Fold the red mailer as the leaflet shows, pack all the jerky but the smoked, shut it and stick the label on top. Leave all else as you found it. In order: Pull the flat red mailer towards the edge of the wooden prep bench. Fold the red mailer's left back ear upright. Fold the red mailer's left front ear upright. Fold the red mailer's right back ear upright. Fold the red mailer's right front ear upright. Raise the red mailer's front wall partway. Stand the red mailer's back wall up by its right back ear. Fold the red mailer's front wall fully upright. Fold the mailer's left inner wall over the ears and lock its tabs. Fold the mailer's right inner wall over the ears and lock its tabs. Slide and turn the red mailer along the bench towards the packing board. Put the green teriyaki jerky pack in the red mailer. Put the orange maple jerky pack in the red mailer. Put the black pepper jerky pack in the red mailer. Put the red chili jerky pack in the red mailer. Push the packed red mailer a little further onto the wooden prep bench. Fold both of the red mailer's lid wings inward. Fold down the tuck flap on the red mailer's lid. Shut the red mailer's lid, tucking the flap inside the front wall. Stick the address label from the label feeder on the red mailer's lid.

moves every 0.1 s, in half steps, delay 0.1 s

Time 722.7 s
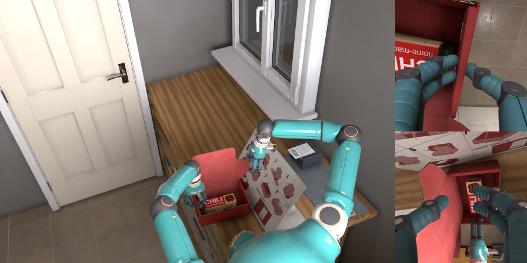C540 R535789537481597514511516402030t500475645i512523647m488523647e617729503 L471832521500600500406500465008t500512645i512489646m488486646e449753452

R481500553e467500514 L500476500t500504500i500496500m500496500e500478500
R482500551 L497454499500502500500t500510500i500490500m500491500
R483498544 L494432496503512501500i500491501m500493501
R487500537 L489418492505526502500i500493501
R490500531 L479412488508548503500
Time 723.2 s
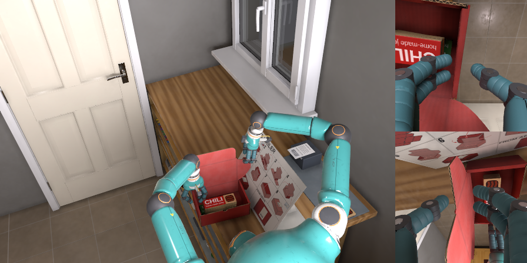C540 R530789550480597514511516402030t500475645i512523647m488523647e608730507 L470821521500600502404500472026t500522645i512480646m488478646e448746451

R491502527 L471418485511566504500m500499500e456446463
R491500522 L467420482511574504500t500501501i500499500e453450456
R492500520 L468420484513578505500e453458456
R497500512 L467426496513578505500e462472463
L469434515514576507500e478486477
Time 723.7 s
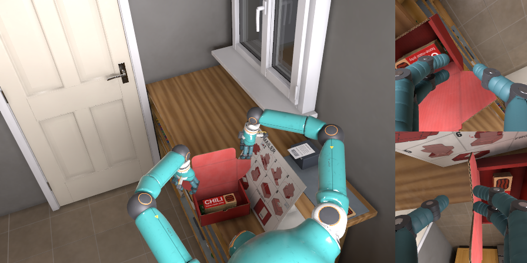C540 R528790557481597514511517402030t500475645i512523647m488523647e603731509 L462798517501599514406496535030t500524646i512477647m488477647e435732441

L475454545513572509500e505504506
R500502500 L482476569511566510500e530520530
L488490568508550507500
L491492551507532506500
L497498526506516504500
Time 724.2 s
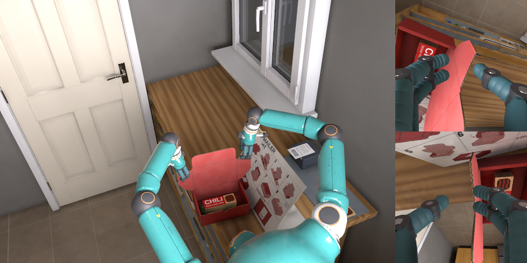C540 R528790557480597514511517402030t500475645i512523647m488523647e602731509 L457789531505597522441485579030t500524646i512477647m488477647e438734443

hold
hold
hold
hold
hold
R508500485503506501500
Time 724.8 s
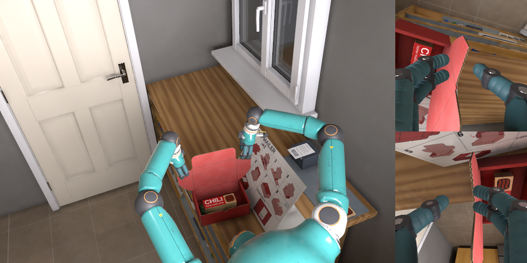C540 R528790557480597514511517402030t500475645i512523647m488523647e602731509 L456789533505597524445483581030t500524646i512477647m488477647e440735445

R518502472504512500500
R522502467505514502500
R517506470504514503500 L500502500500502500500
R507518483 L506516504503510501500
R498532501500504500500 L511532508504516503500
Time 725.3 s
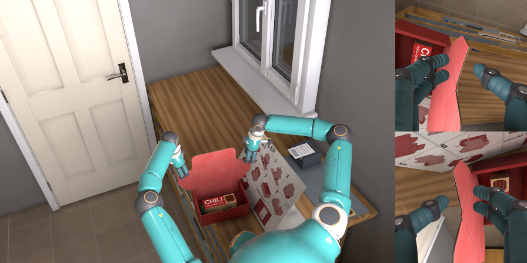C540 R532790550481596520500521402030t500475645i512523647m488523647e609730506 L457789533505597524446482582030t500524646i512477647m488477647e440735445

R492544511e486510509 L510544513503514501500
R490544511 L510546513504510500500
R491540509 L508544512503506501500
R494534505t500504500i500495500m500496500 L504534509t500495500i500504500m500504500
R497520504m500495500 L503520505t500494500i500505500m500505500
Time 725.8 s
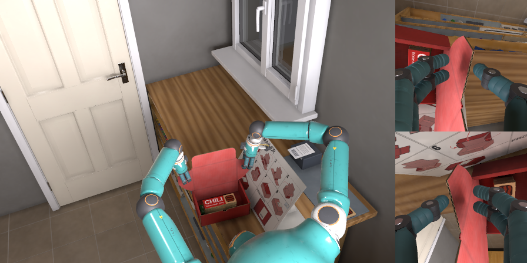C540 R530802552481596520499520402030t500476645i512523647m488523647e607733508 L459801536507596526455480587030t500524646i512477647m488477647e440742446

R499506503t500504500i500495500m500495500 Li500505500m500505500
Ri500497499m500498499 Lt500494498i500504499m500505499
Rt500509497i500492497m500493498 L500500500t500499500i500502500m500502500
Rt500502499i500498499m500498499
Rt500506498i500495499m500495499 Lt500497500i500503500m500503500
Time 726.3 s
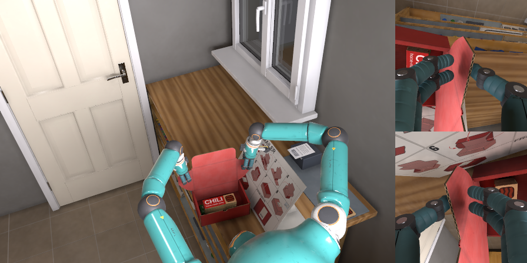C540 R529803552481596520499521402014t500484644i512515645m488516645e607735509 L459802536507596526454479587017t500517645i512483646m488483646e441743447

Rt500501502i500499502m500498502 Lt500499500i500500501m500501500
Rm500498501 Lt500493498i500505499m500505499
Rt500501502 Lt500498500i500503500m500503500
Rt500507498i500494498m500494498 Lt500494498i500505498m500505498
Rt500501500i500499500m500499500 Lt500488495i500509497m500509497
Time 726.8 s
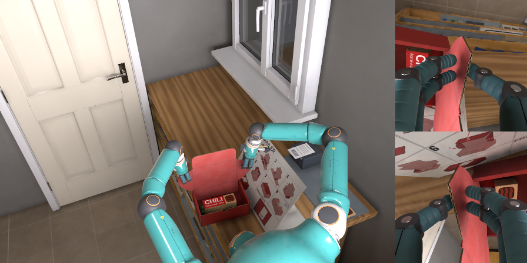C540 R529803552481596520499520402010t500486646i512513647m488513646e607735509 L459802536507596526454480587009t500513645i512487646m488487646e441743447

R499500498t500503500i500496500m500497500 L501500497t500487494i500509496m500509496
R501500497t500498501i500497501m500502501 Lt500483491i500513494m500513494
R501500497i500495500 L501500497t500483490i500513494m500516492
R500500496i500495500 L501500497t500483491m500517493
R500500496t500509496i500494497m500493498 L502500495500498500500
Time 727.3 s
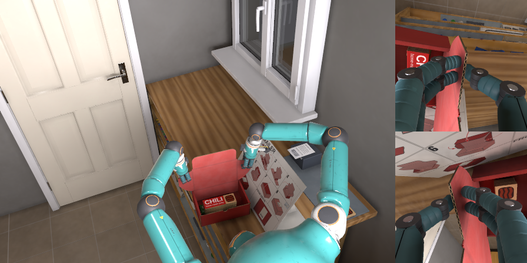C540 R530803552481596520499521402006t500487646i512507647m488512647e607734509 L459803536507596526454480587000t500507643i512493643m488491644e440743447

R499500494497508499500t500519491i500489494m500486494 L504500489498488496500e497488495
R498500492494520501500t500525486i500484490m500481491 L505498487496474495500t500482490e497484495
R494500487490542502500t500522488 L509498482495452494500e497482495
R491504482491560504500 L516506477494430492500e498482496
R486498480492570506500i500485492 L521498479496420491500e505476497
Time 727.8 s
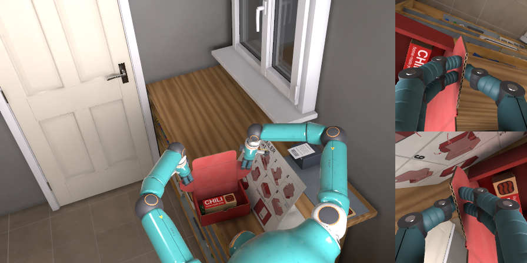C540 R529804550485597519477515404000t500491644i512504645m488509645e605734509 L461803532503597524432484572000t500508643i512494644m488491645e439740446

R483500479491576509500m500483492 L525500482498416490500e512478501
R481500478494578510500 L528500484501414488500e514478502
R478500477496578511500 L531502485503414488500e514478502
R475500481497576512500 L532502487505416487500e518480505
R475502485498572514500 L531502492506420488500e519484507
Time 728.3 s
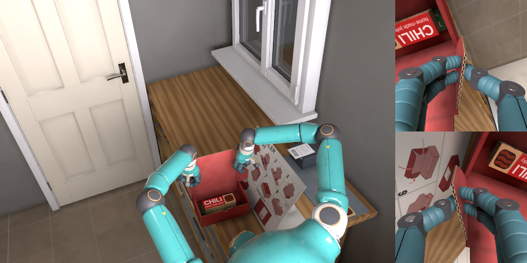C540 R525804544492597522419506442000t500491644i512504645m488508645e600731509 L467803527494597523400494501000t500507643i512494644m488492645e442734445

R478502486502562514500 L526502494509430491500e517484503
R482506486506550513500 L521506492513442494500e511482499
R492508484515532513500 L519510484521460499500
R501516475524516513500 L518518474529476504500
R508522470533506513500 L515522466534490510500
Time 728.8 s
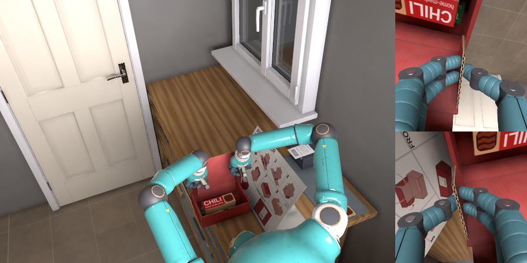C540 R522805540492594533401497484000t500492644i512504645m488508645e596730510 L473804524485594531413503450000t500507643i512494644m488492645e444729445

R511528468537498513500 L512528465536500514500
R512532470539496512500 L510532466537504513500
R512536470539496512500 L511534468537504513500
R510534475536496511500 L509532473533504513500t500483491i500512495m500516492
R508532480533496509500e484536512 L508530479530504512500e508522516
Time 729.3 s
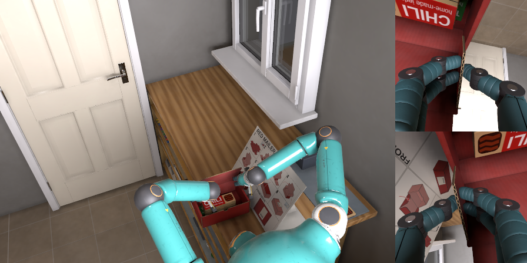C540 R524812532481576563402491481000t500492644i512504645m488508645e601734510 L476812516475575561412509453000t500507643i512494644m488492645e443723441

R507526486528496507500 L505522487525504510500
R505520491520496504500 L504516489518504509500
R503512496510498502500 L502508495512502506500
hold
hold
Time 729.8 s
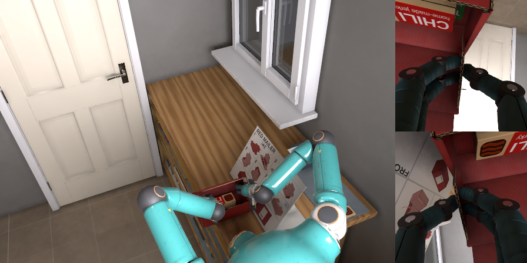C540 R525817529475562575403490476000t500492644i512504645m488508645e598741513 L477816513472561574410510457000t500507643i512493644m488493645e444729445

Lt500487493i500510495m500512494
L501500502t500495498i500503498m500504498
Lt500501500i500499500m500499500
Lt500502500i500498500m500498500
Lt500502500i500497500m500497500
Li500498500m500498500
L500500500t500502499i500496500m500496500
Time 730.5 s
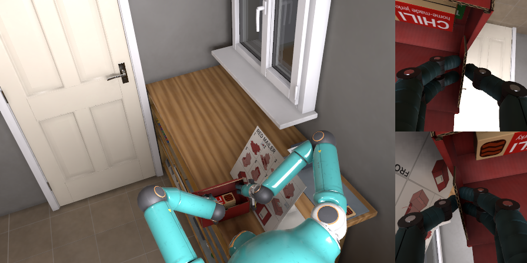C540 R525817529475562575403490476000t500492644i512504645m488508645e598741513 L477816513471561574410510457004t500511644i512491644m488490645e444729445

L501498497t500514501i500486502m500487501
L503492492t500527501i500477502m500478501
L508482479t500536500i500471502m500472501
L509474467499498498500t500530500i500470500m500471500
L503472463495498489500t500516500i500479500m500479500
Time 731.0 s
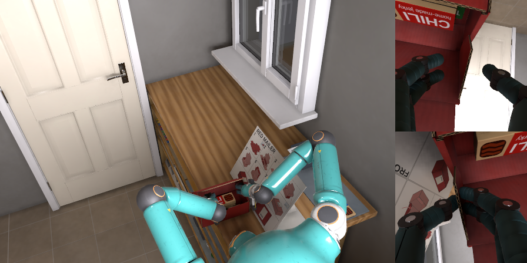C540 R525817529475562574403490476000t500492644i512504645m488508645e598741513 L478813510471562573410510457060t500542645i512466647m488466647e443728444

L491474462490498474500
R500502500 L465484468484496452500e411480420
L445496477478496435500e393492396
L446500484479496437500
Rt500519489m500483491 L456500488484498448500
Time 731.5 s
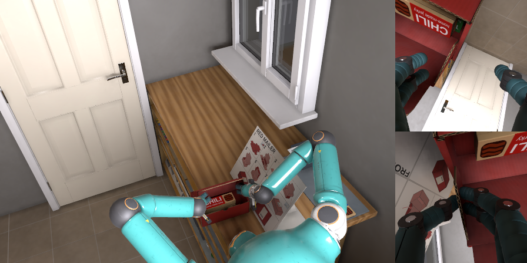C540 R525817529475562575403490476000t500492644i512505645m488508645e598742513 L470809501497577563421537451086t500552645i512450647m488450647e426722427

L464500490485498454500e469488444
L466502494484496457500
L475502503487496459500e483504475
L485506511489498463500e466548479
L490508511490498465500e455578479
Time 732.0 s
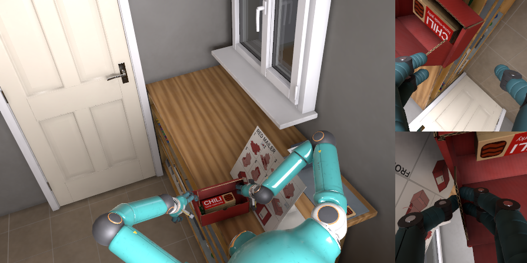C540 R526817529475562575403490476000t500492643i512505645m488508645e598741513 L462810500528580553443559442086t500552645i512450647m488449647e416721413

L491508509490498465500
L494514516485498459500
L504516536482498444500
L513528547478496431500
L515528550479496428500e516648534
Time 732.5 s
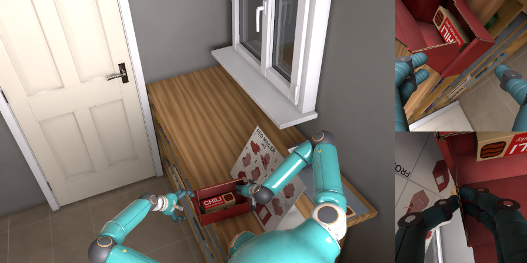C540 R526817529475562575403490476000t500492643i512505645m488508645e598742513 L462814506560567544473568432086t500552645i512450647m488449647e407747411

L513524547482496433500e532642536
L510520535485496450500e536610529
L507518523488496466500e530574521
Le516534510
L502502504498500496500
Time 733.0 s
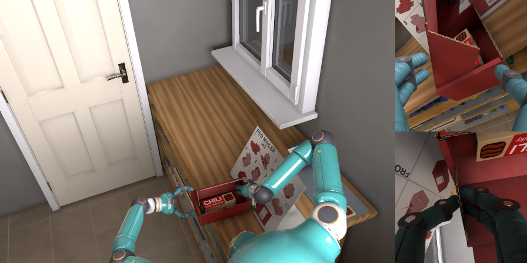C540 R525817529475562574403490476000t500492643i512505645m488508645e597742513 L465819515584538538508561421086t500552645i512450647m488449647e414779419

L500500500500500500500
hold
R500502500t500517492i500487494m500484492 L504500503
Rt500513494i500489495m500487494 L512500512500502500500
Rt500511495i500491496m500489494 L525502519500504500500e520518524
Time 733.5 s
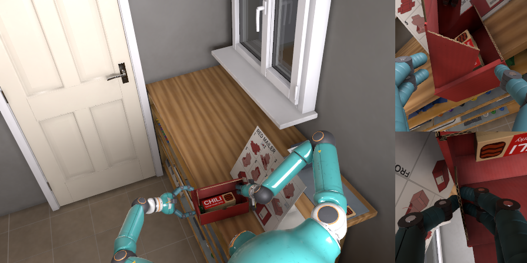C540 R525817529475562575403490476000t500492644i512505645m488508645e597741512 L466819515584538538508561421086t500552645i512450647m488449647e415780419

Rt500509496m500490495 L533504527501506502500e529524528
Rt500508497i500492496m500491496 L535504528501506502500e533520533
Rt500507497m500492496 L533500527503506501500
Rt500505498i500495498m500494498 L527502520t500492500i500505500m500505500
Rt500502499i500498499m500498499 L515502513500502500500t500485500i500512500m500512500
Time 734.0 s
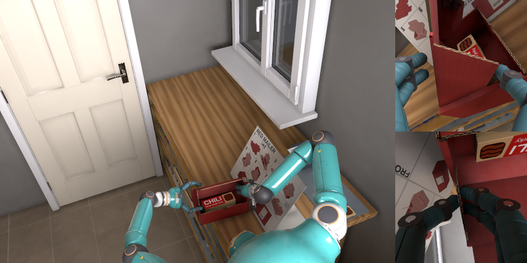C540 R525817529475562574403490476000t500492644i512506646m488508645e597742513 L475819522586538534503562422085t500552645i512450647m488450647e423784428

Rt500499500i500501500m500501500 Lt500487500i500512500m500512500
Rt500498500i500502500m500502500 L500500500t500503500i500499500m500499500
Rt500497500i500503500m500503500 Lt500503500i500499500m500499500
Rt500497500i500503500m500504500 Lt500498500i500502500m500502500
Rm500502500 Lt500493500i500506500m500506500
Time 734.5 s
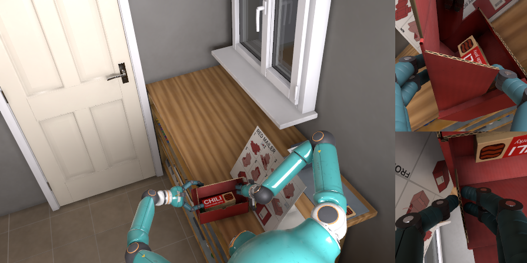C540 R526817529475562575403490476004t500489644i512508646m488511646e597742513 L476819523586538533503562422073t500545645i512455647m488456647e424785430

Rt500497500i500505500m500502500
Rt500497501i500505501m500502501 Lt500491499i500511499m500510499
Lt500491499i500511499m500511499
Li500511499
Rm500501500 L500500500i500511499
Rt500499500i500501500
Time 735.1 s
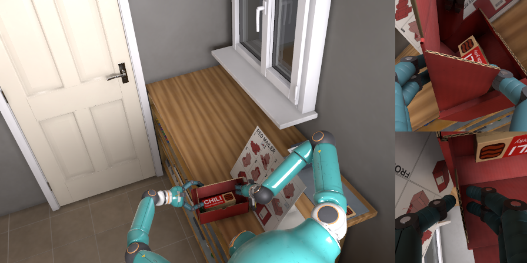C540 R525817529475562575403490476012t500485645i512514647m488514647e597742513 L476819523586537533503562422065t500540645i512458647m488458647e424785429

Re504510500 L499502498
Re516532501
Re525550501
Re529556500
Re528558498
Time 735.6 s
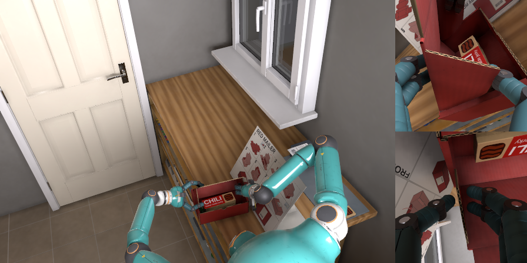C540 R525817529476562574403490476014t500484645i512515647m488515646e601748513 L476819523587537534504562422064t500540645i512458647m488458647e424785429

Re524558495
R500502500e522558494
Re519558493
R500502500e517562490
Re516562488
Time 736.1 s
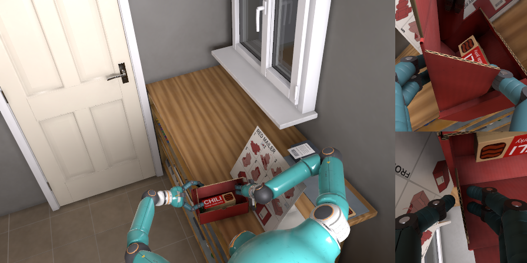C540 R525817529476562574403491476014t500484645i512515647m488515646e607763512 L476819523587537533503562422064t500539645i512458647m488458647e424785429

Re513562485
Re510568484
R500500500500500500500 L500500500500500500500
R499498503 L499500503
hold
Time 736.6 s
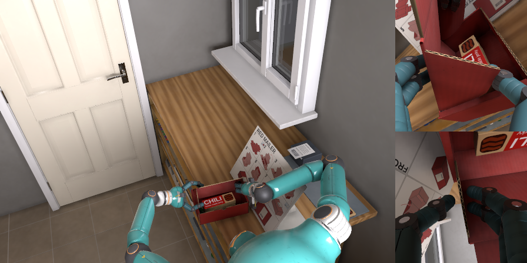C540 R525815531475560576403490476014t500484645i512515647m488515646e610772510 L476820522587537534504562422064t500539645i512458647m488458647e424785429

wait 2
R501500502500500500500
Re498492501
R500502500e497486504
Re495482504
hold
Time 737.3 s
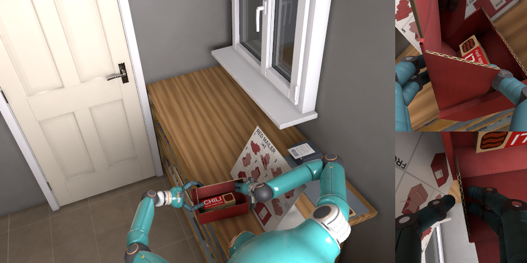C540 R525815531475560576403490476014t500484645i512515647m488515646e610770510 L476819523587537534504563422064t500539645i512458646m488459647e424785429

hold
R500500500
hold
R500500500
Re497484504
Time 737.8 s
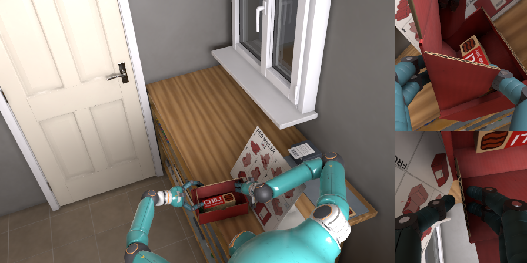C540 R525814531475560576403490477014t500484645i512515647m488515646e610769510 L476819523586537534504562422064t500539645i512458646m488459647e424785429

Re490460507
Re485446510
Re482444509
Re480446505
Re479444503
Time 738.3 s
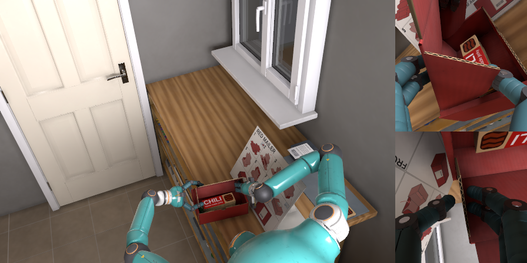C540 R525815531475560576403490476014t500484645i512515647m488515646e607759512 L476819523586537534504562422064t500539645i512458646m488459647e424785429

Re477444502
R500502500e474448501
Re472446498
Re470446497
Re466446494
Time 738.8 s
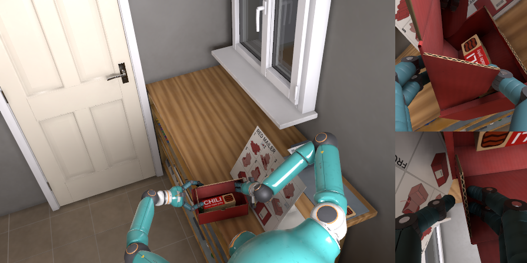C540 R525814531475560576403490477014t500484645i512515647m488515646e600744513 L476819523586537534504562422063t500539645i512459646m488459647e424785429

Re463448493
Re470456492
hold
R500500500500500500500
hold
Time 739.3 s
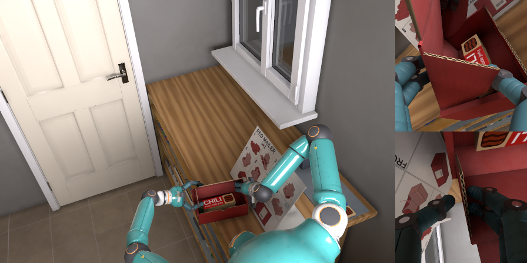C540 R525814531475560576403490477014t500484645i512515647m488515646e593732511 L476819523586537534504562422063t500539645i512459646m488459647e424785429

hold
hold
R500500496488500497500t500497500i500504500m500504500
R501500488474500497500
R501500479460498495500i500503500e529464482
R502500472451498495500e534458479
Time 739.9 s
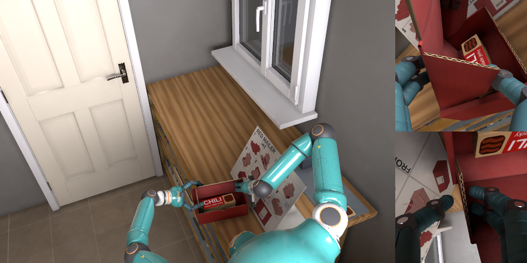C540 R526815529476570567403489478019t500481645i512518647m488518646e595730510 L476819523586537534504562422063t500539645i512459646m488459647e424785429

R507494463448498498500
R515490457452496501500
R535478470460496508500
R549468488468496513500
R546454503479498512500
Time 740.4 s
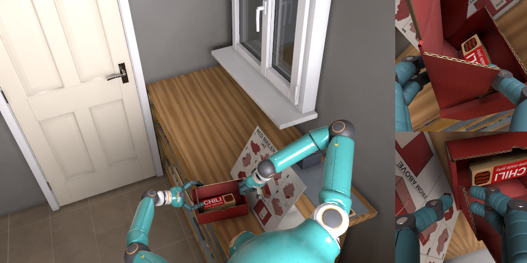C540 R531811519473591532404478482021t500481645i512518647m488519646e609722503 L476819523586537534504563422063t500539645i512459646m488459647e424785429

R530440517486498509500
R509424529492492506500
R490414534496488506500
R471414532496484506500e490482494
R452424525493484508500e469476506
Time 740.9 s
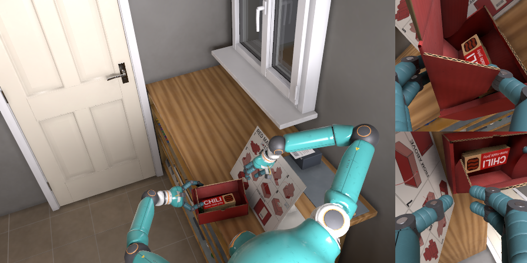C540 R534792525463591521408468478021t500481645i512518647m488519646e626721494 L476819523586537534504563422063t500539645i512459646m488459647e424785429

R426458507492488506500
R407492491490494502500
R399508484489496501500
R401510483490496502500e409490528
R420510485492498502500
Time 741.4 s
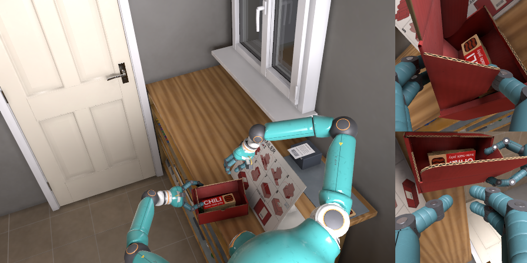C540 R511785525459591509411462473021t500481645i512518647m488519646e609716500 L476819523586537534504563422063t500539645i512459646m488459647e424785429

R444506489494498501500
R471504494
hold
hold
hold
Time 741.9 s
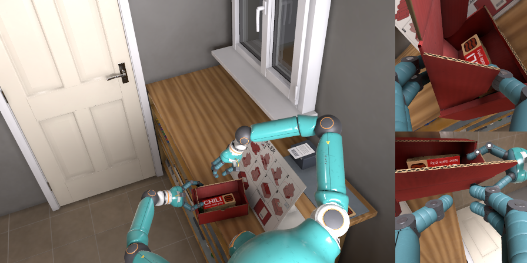C540 R501786523458591505412461473021t500481645i512518647m488519646e596716504 L476819523586537534504563422063t500539645i512459646m488459647e424785429

hold
R505516478503500501500
R509532458504502500500
R509532458507502501500
R506528466512502503500
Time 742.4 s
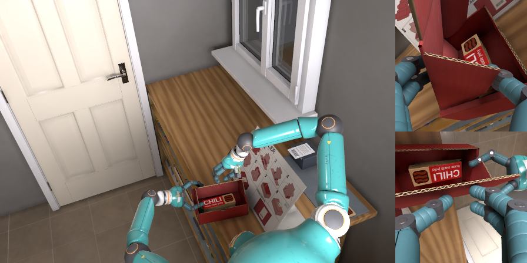C540 R502791517458590508412461473021t500481645i512519647m488519646e597715503 L476819523586537534504563422063t500539645i512459646m488459647e424785429

R506532471516504501500e490478489
R507542472518504500500t500498501e483480493
R505548478519504502500e472490498 Li500506500
R504554485519504502500t500495502
R502554495521506501500t500493503
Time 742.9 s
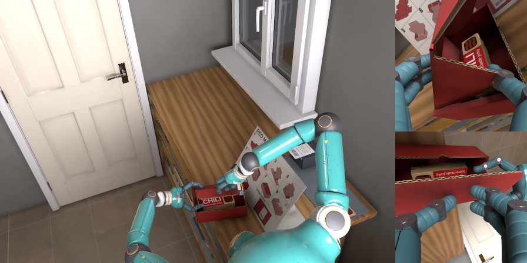C540 R503799510456586524412463470016t500485644i512519647m488519646e594711501 L476820523586537534504563423063t500541645i512462646m488460647e424785429

R502554504518506500500t500492503
R500544509513504500500t500490503
R499534512512502501500t500490503 L497498499496502502500t500493500i500503500m500506500
R500522509507502501500t500489504 L490496498494510501500t500498500i500501500m500502500
Rt500490503 L481494498495518503500t500501500i500500499m500499500
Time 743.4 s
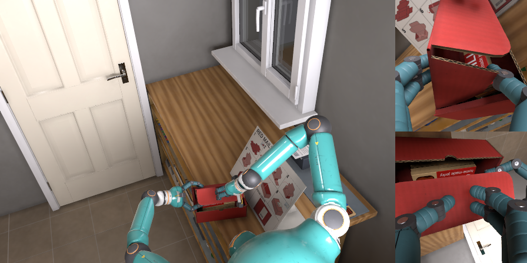C540 R503809511456581537412467467019t500482645i512519647m488519646e588717505 L475819523587537533502563422064t500541645i512461647m488459647e424785429

Rt500491503 L478494500500518509500t500502500i500500499m500499500
R500504504 L475496499505514520500i500501500
Rt500495501 L467498500507512530500t500501500i500500501m500498500
Rt500496501 L461500503510512535500t500504500i500496500m500495500
Rt500498500 L476510509513514536500t500511500i500487500m500488500
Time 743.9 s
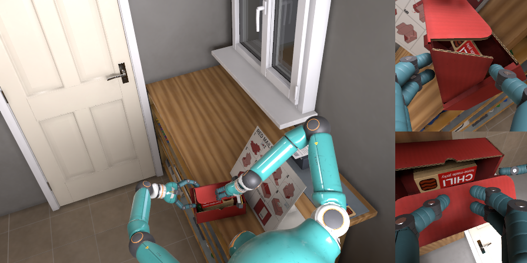C540 R503809511456581538411467468025t500477647i512519647m488519646e587718506 L468818522583550522481564425071t500545645i512457647m488457647e428778436

L495518518513516536500t500504500i500493500m500496500
Rt500499500 L504518522512514534500t500508500i500490500m500491500
Rt500499500 L502514523512512534500t500503500i500498500m500496500
Rt500500501 L509514520510512531500t500510500i500491500m500489500
Rt500501500 L516512519510512526500t500502500i500498500m500497500
